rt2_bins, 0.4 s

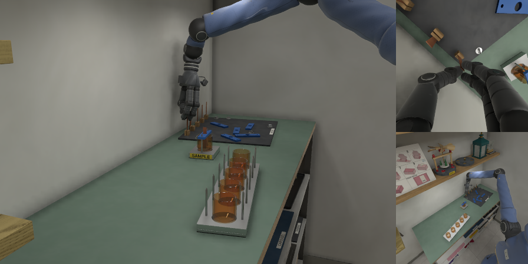R 408 -1029 94, 20 13 -97, -3 99 13, 0, tips 0 -9 176, 15 8 178, -15 8 178. Base. Camera 1081 323 415, -46 -85 -25, -88 47 0

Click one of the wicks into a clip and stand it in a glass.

0 128 128 134 128 128 128 255 128 128 128 128 128 128 128 128 128 128 128 128
